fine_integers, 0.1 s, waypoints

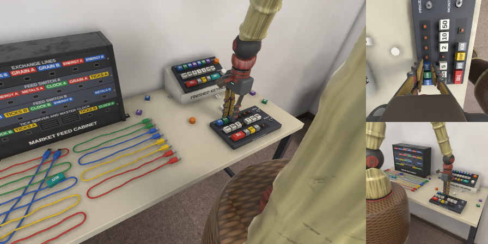R 514 -112 50, 0 0 -100, -97 -23 0, 21. Base. Camera -57 274 570, 72 -24 -65, -29 -96 3
51355,-11250,5012,-24600,19489,-26,2132,0,0,0

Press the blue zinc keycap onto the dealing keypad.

51336,-11252,4943,-24766,19321,86,3150,30,-67,6
